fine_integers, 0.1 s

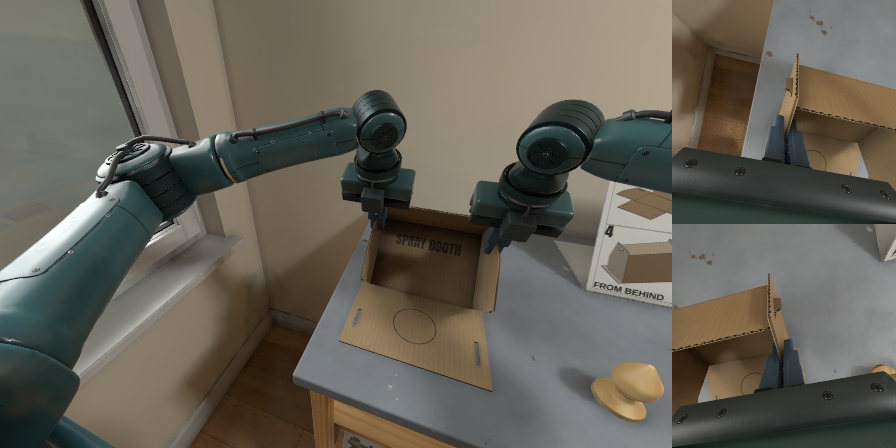R 542 -93 138, 36 0 -93, -1 -100 0, 2. L 546 106 142, 37 0 -93, 1 -100 0, 2. Base. Camera 112 31 399, 80 30 -52, 35 -94 0
54202,-9288,13808,30872,-151,5805,221,54584,10596,14202,-30827,-81,-5912,219,0,0,0

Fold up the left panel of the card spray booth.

54742,-9561,13411,30332,-184,8616,18,55009,10091,13905,-30270,25,-8682,0,0,-8,-4
